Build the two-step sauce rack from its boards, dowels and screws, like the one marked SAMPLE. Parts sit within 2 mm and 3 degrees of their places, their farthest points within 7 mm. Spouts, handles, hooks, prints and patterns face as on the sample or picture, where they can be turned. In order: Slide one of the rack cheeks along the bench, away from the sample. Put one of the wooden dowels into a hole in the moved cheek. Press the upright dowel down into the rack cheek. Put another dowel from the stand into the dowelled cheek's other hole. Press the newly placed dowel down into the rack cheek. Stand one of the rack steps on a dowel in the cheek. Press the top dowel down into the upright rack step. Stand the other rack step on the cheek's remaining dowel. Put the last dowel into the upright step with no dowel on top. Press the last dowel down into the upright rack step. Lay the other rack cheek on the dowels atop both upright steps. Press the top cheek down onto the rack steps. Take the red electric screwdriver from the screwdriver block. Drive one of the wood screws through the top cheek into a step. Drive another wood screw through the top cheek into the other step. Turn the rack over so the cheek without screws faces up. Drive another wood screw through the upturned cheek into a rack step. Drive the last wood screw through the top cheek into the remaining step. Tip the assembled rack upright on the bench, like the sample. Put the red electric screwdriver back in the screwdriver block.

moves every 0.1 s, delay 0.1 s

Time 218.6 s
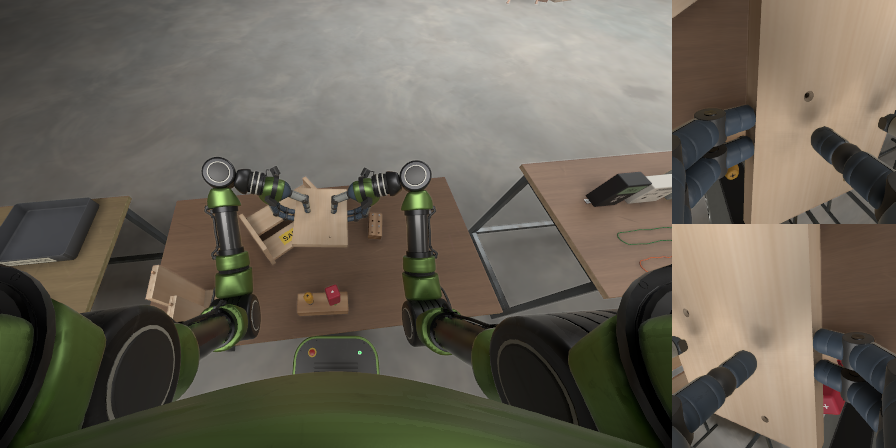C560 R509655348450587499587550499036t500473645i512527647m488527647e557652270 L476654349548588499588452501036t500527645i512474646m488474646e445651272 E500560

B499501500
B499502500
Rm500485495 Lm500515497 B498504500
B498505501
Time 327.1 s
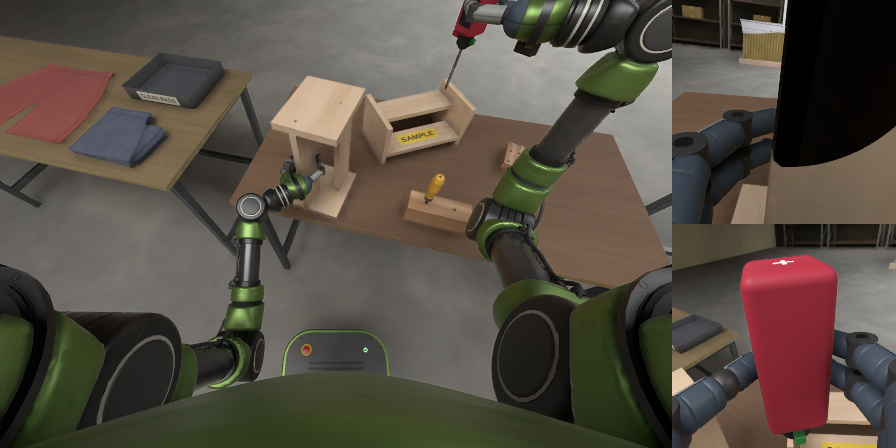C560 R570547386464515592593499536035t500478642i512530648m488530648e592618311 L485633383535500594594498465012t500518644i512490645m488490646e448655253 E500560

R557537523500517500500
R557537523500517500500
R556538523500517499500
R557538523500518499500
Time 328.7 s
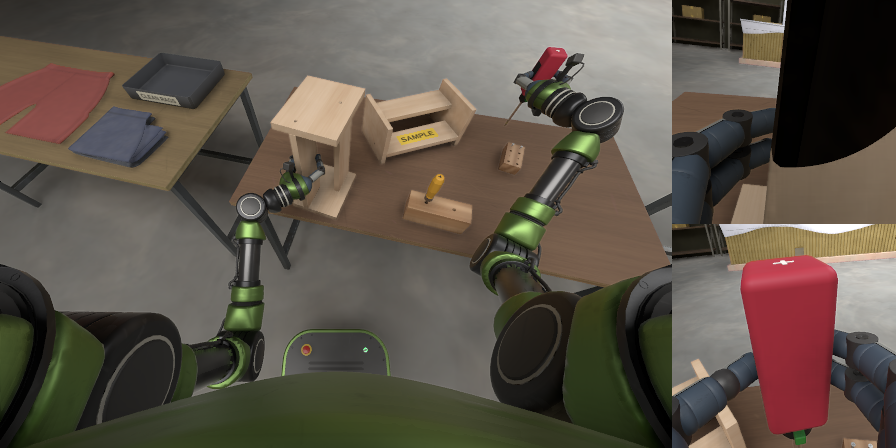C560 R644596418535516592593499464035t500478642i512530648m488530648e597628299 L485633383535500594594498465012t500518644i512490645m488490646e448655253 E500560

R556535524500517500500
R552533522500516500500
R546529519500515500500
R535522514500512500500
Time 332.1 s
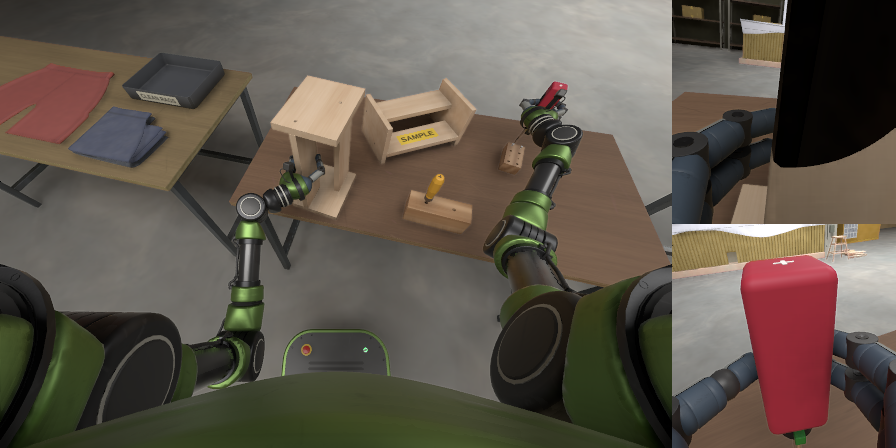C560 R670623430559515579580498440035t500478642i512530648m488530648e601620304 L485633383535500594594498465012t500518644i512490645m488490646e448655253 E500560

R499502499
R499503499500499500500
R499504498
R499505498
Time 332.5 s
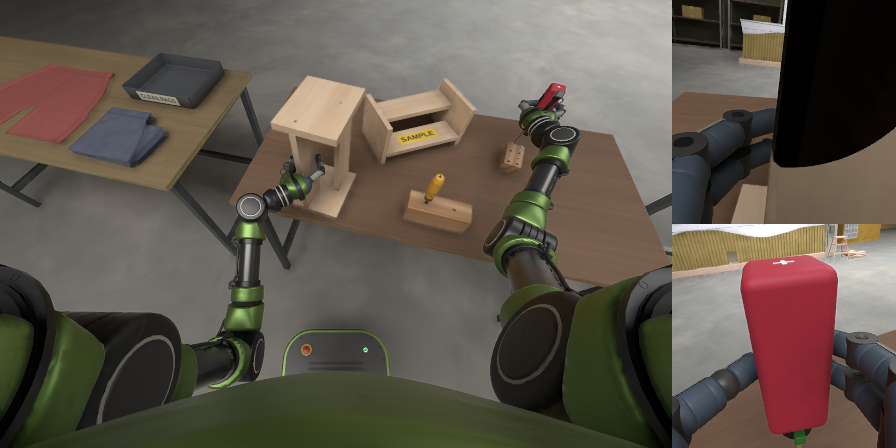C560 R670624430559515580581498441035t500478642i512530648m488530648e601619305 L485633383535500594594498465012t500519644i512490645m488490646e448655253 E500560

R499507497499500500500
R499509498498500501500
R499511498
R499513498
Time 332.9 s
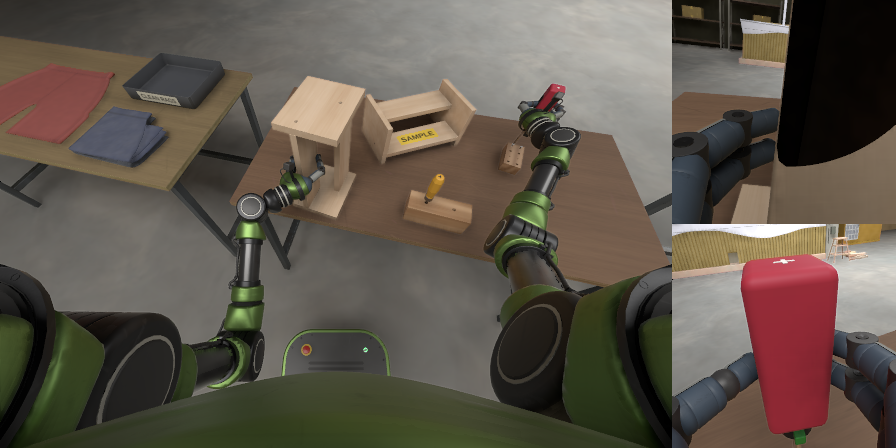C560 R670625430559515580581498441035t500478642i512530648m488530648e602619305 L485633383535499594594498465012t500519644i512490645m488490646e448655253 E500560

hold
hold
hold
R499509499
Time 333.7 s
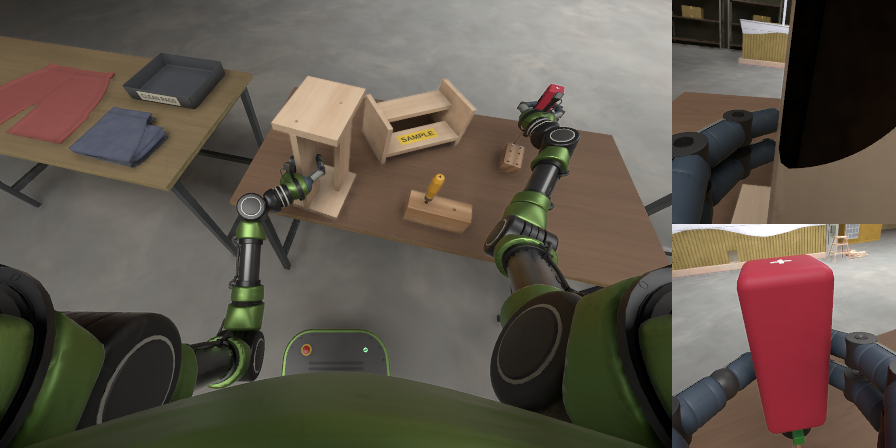C560 R670624430559515580581498441035t500476643i512528647m488529647e601619305 L485633383535500594594498465012t500519644i512491645m488490646e448655253 E500560

R499481499501500500500t500533484i500469488m500468488
R499473499
R499469498
R499469498
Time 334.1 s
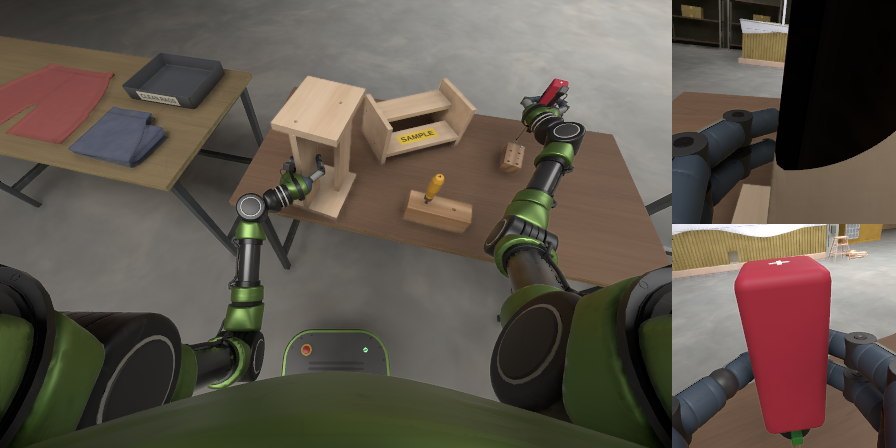C560 R670619430559515580581498441035t500476643i512528647m488528647e601619305 L485633383535500594594498465012t500519644i512491645m488490646e448655253 E500560

R499471498
R499476499
R498481499
R498488499
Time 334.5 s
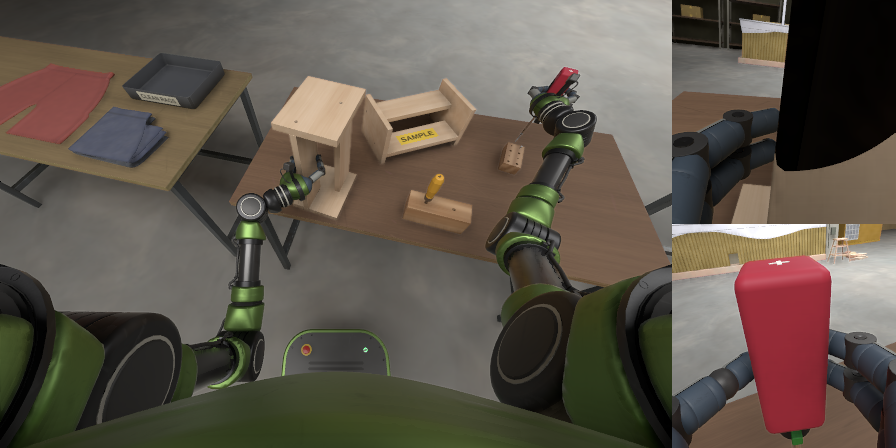C560 R670611430559515580581498441035t500476643i512528647m488528647e602618306 L485633383535500594594498465012t500519644i512491645m488490646e448655253 E500560

hold
hold
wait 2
R494495497500499500500
R488492495500497500500
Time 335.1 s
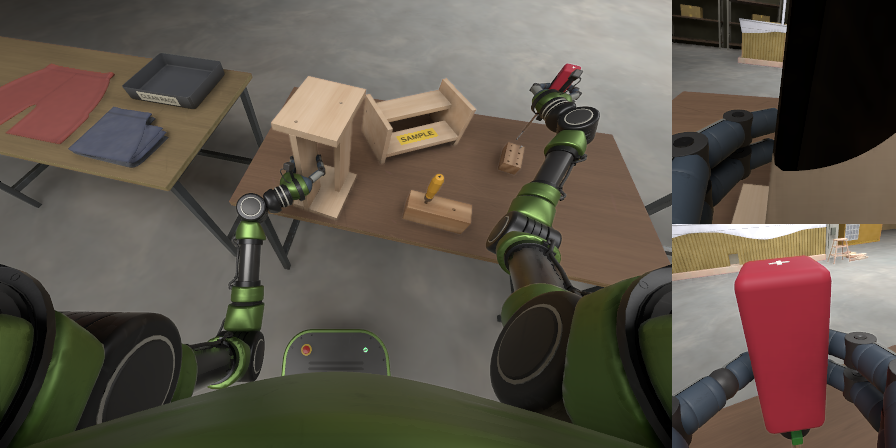C560 R670610430559515580581498441035t500476643i512528647m488528647e602618306 L485633383535500594594498465012t500519644i512491645m488490646e448655253 E500560

R475486492500494500500
R463479489500491499500
R451473487500488499500
R443468484500486499500
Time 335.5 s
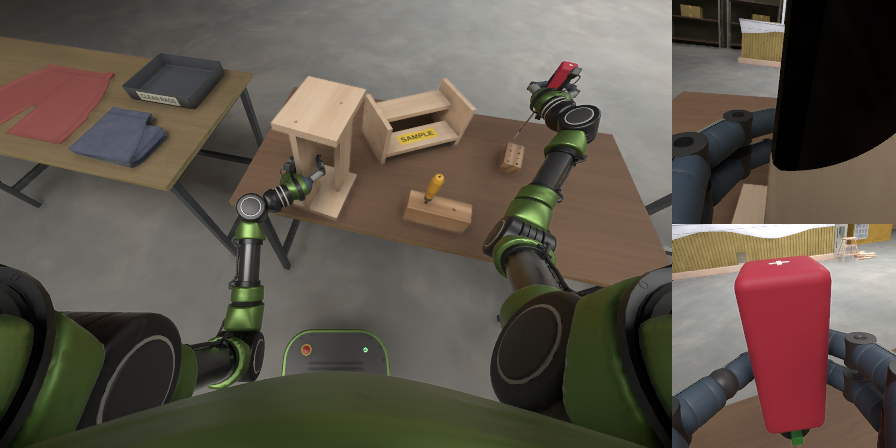C560 R660605428552515584585498448035t500476643i512528647m488528647e599622304 L485633383535500594594498465012t500519644i512491645m488490646e448655253 E500560

R439465483499484500500
R437464481499483500500
R437462481499483500500
R437462480499483500500
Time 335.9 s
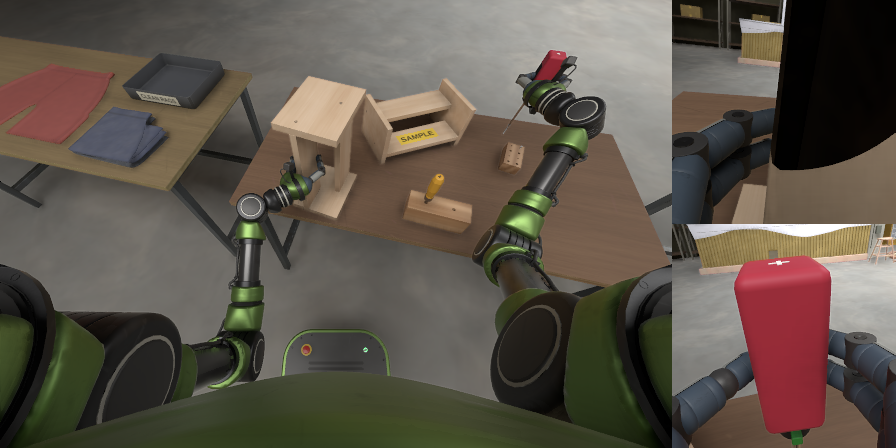C560 R644596424539516591592497461035t500476643i512528647m488528647e595626301 L485633383535500594594498465012t500519644i512491645m488490646e448655253 E500560

R437460480500483500500
R437460479500483500500
R438459479500483500500t500533483i500470489m500469489
R439459478499483500500
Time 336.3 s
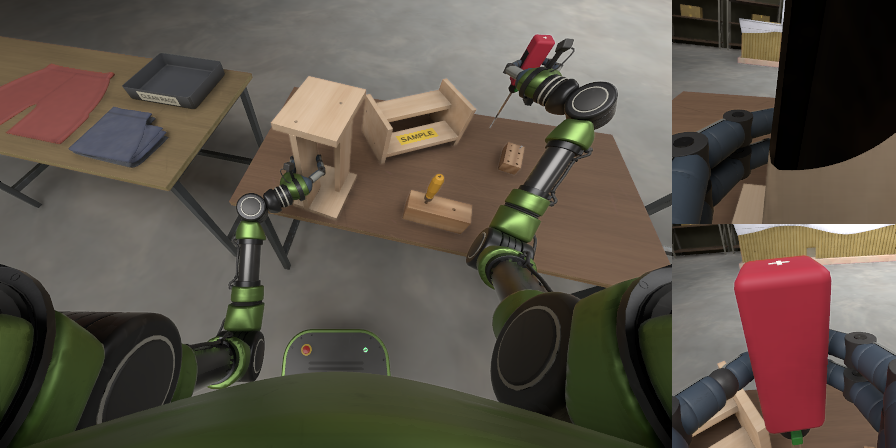C560 R622583417520516597598497480035t500476643i512528647m488528647e593627302 L485633383535500594594498465012t500519644i512491645m488490646e448655253 E500560

R440458478499483500500
R440457478500483500500
R441456477500483500500
R441456477500483500500
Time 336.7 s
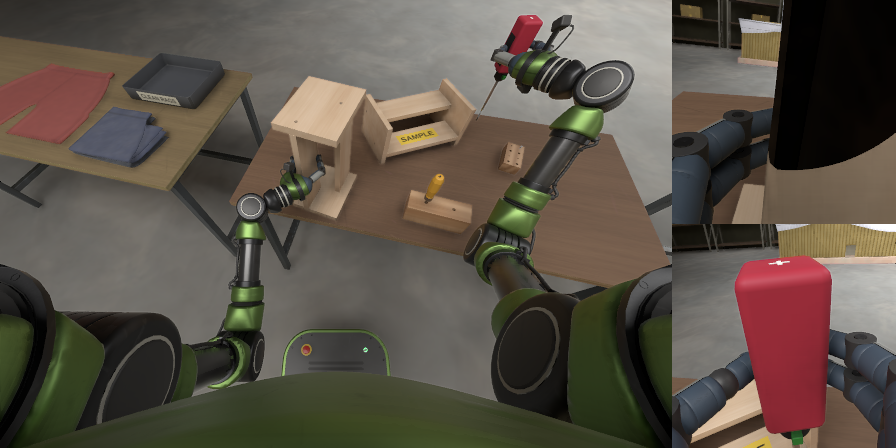C560 R606572411505517598600497495035t500476643i512528647m488529647e592625305 L485633383535500594594498465012t500519644i512491645m488490646e448655253 E500560

R441456476500482500500
R442456476500482500500
R442457476500482501500
R442458476500482501500
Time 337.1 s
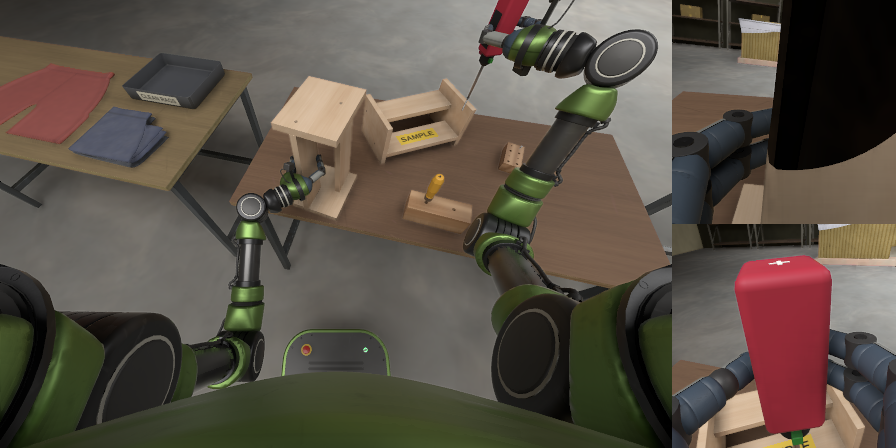C560 R585557404484517597599498516035t500476643i512529647m488529647e591620311 L485633383535500594594498465012t500519644i512491645m488490646e448655253 E500560

R441460476500482501500
R440461476500482500500
R438463477500482500500
R437465478500481500500
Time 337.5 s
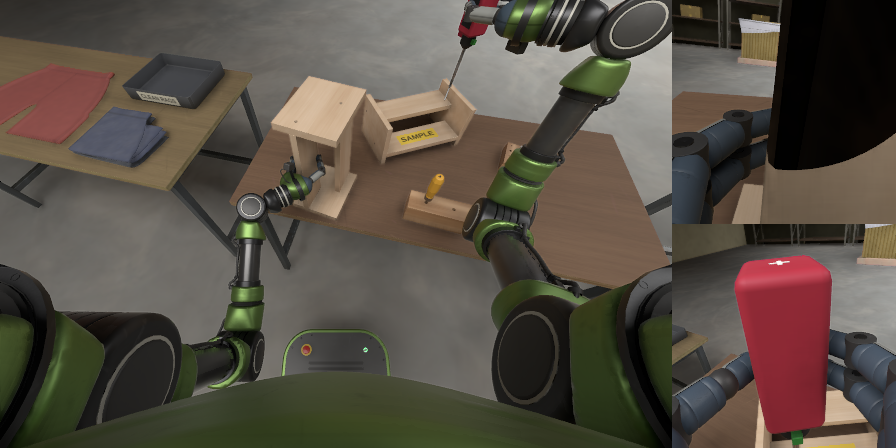C560 R569547397468517593595499532035t500476643i512529647m488529647e588613317 L485633383535500594594498465012t500519644i512491645m488490646e448655253 E500560

R436468479501481501500t500534482
R434471480501481501500
R433475481501480501500
R431478483501480501500
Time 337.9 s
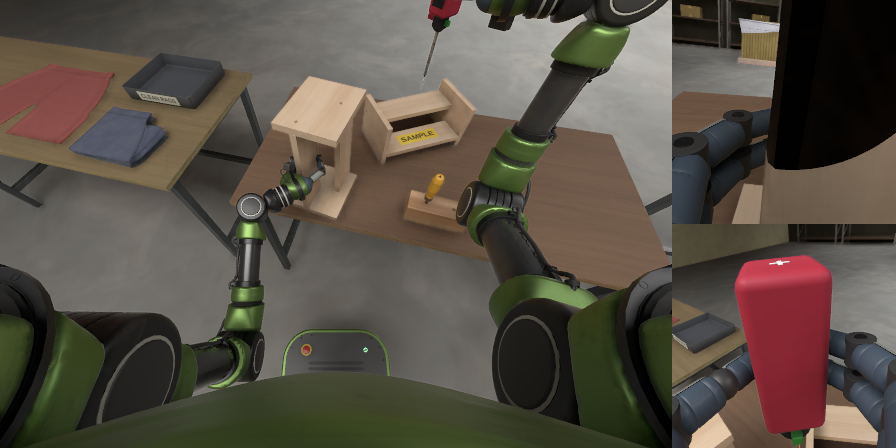C560 R546536390448517584585499553035t500477643i512529647m488529647e581607324 L485633383535500594594498465012t500519644i512491645m488490646e448655253 E500560

R430482485501480501500
R429486486501480501500
R430490487501481501500
R434494489501482501500
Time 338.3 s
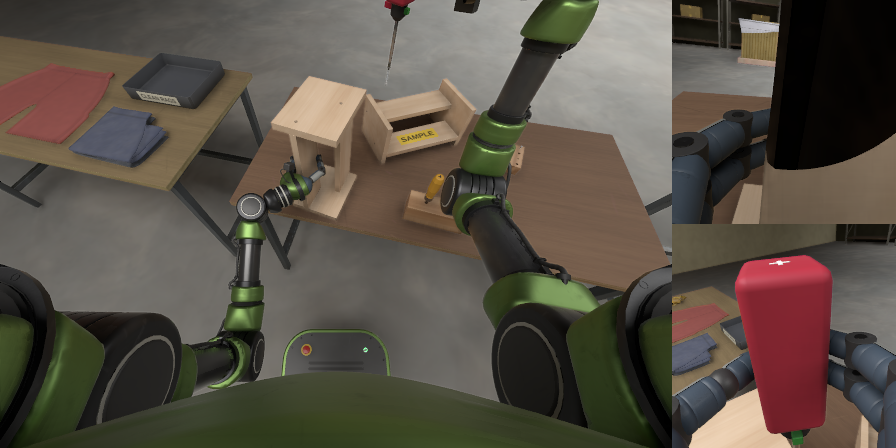C560 R526532386433516572573499568035t500477643i512529647m488529647e570603328 L485633383535500594594498465012t500519644i512491645m488490646e448655253 E500560

R445502491501485501500
R457509493500488501500
R473516495500492500500
R486519497
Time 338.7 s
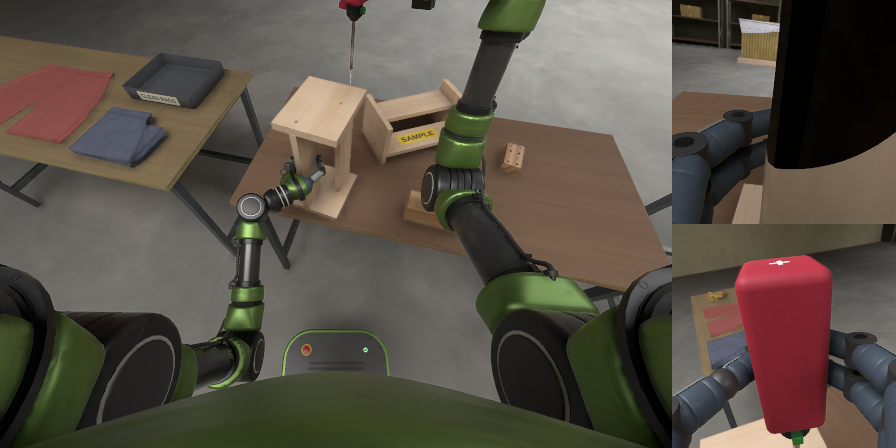C560 R508534384421515560561500579035t500477643i512529647m488529647e562604329 L486633383535500594594498465012t500519644i512491645m488490646e448655253 E500560

R494518498
R498513498
hold
hold
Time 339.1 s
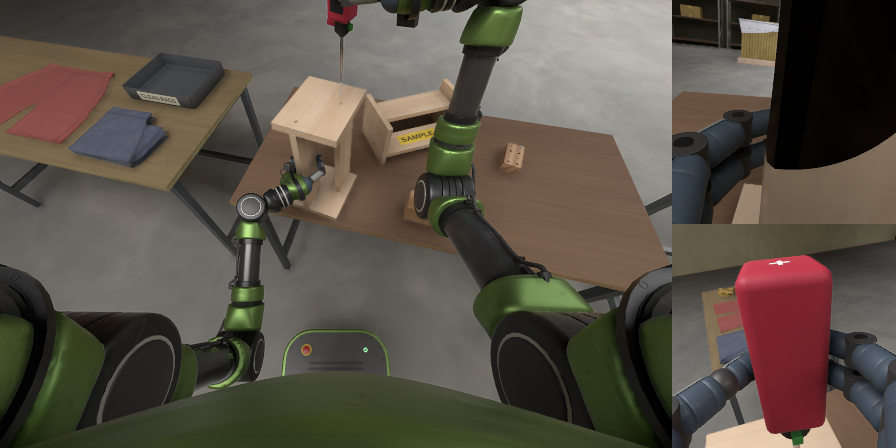C560 R507539384421515559559500580035t500477643i512529647m488529647e561608327 L485633383535500594594498465012t500519644i512491645m488490646e448655253 E500560

hold
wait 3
R501500498
hold
hold
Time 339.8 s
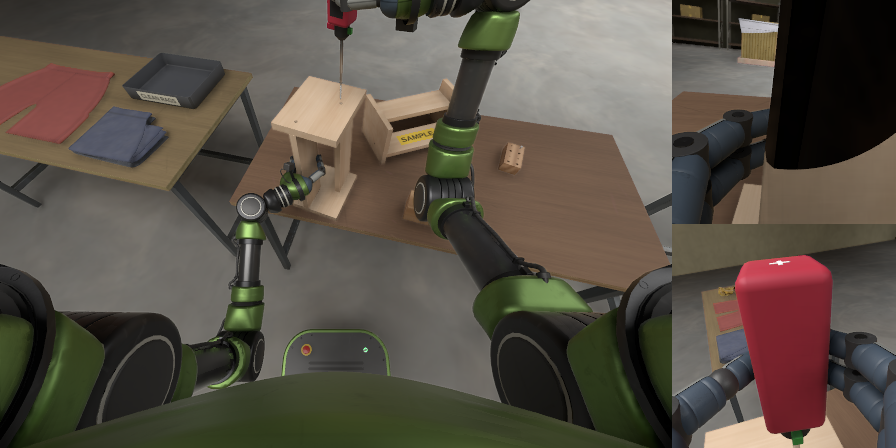C560 R507539383421515559559500580035t500477643i512529647m488529647e561608326 L485633383535500594594498465012t500519644i512491645m488490646e448655253 E500560

R501500499
Rt500534481i500470490m500470490
hold
hold
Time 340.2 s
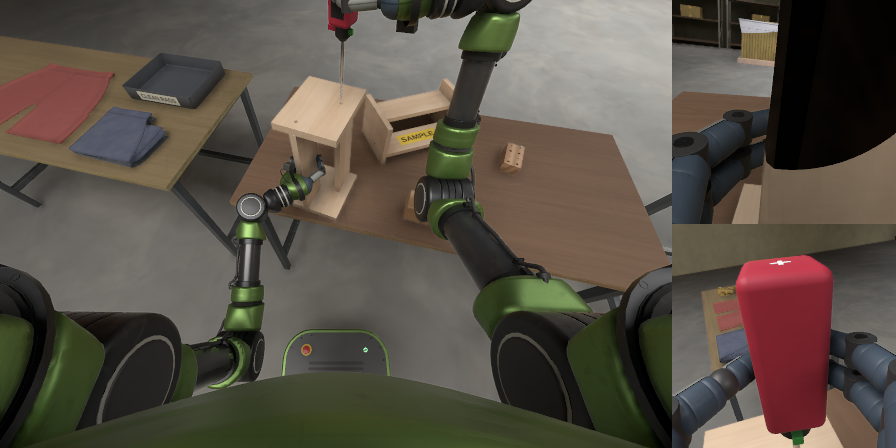C560 R507540384421515559559500580035t500478642i512529648m488530648e561608326 L485633383535500594594498465012t500519644i512491645m488490646e448655253 E500560

Ri500469489m500468489
R499499498
R499500498
R499501498501500500500
R499502498
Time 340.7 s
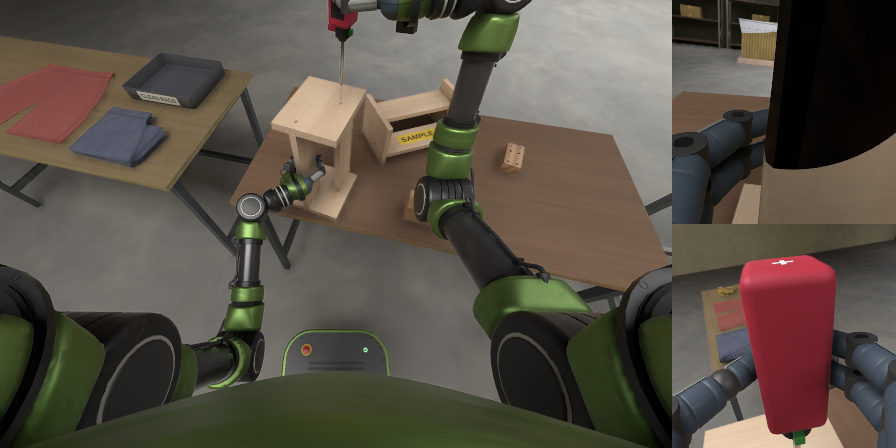C560 R507540383421515559559499580035t500478642i512530648m488530648e561608326 L485633383535500594594498465012t500519644i512491645m488490646e448655253 E500560

R499502498
R499504498
R500505498
R500507499
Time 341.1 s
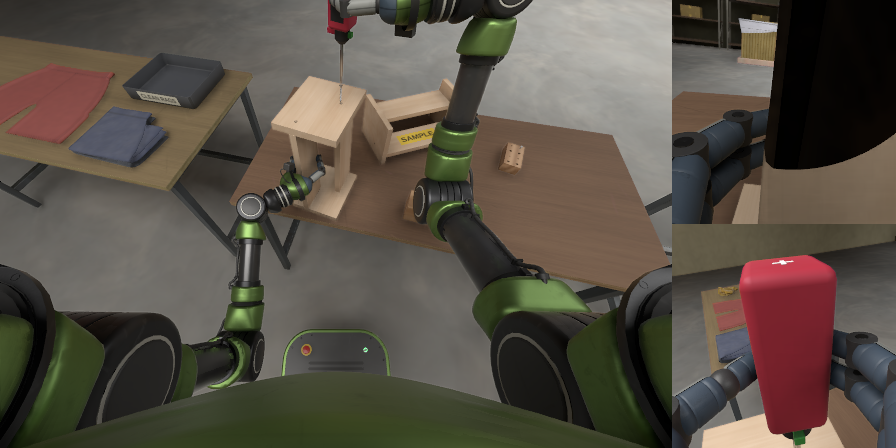C560 R507541383421514559559499580035t500478642i512530648m488530648e561610325 L485633383535500594594498465012t500519644i512491645m488490646e448655253 E500560

R500508499
R500510499
R500510499
R500510499
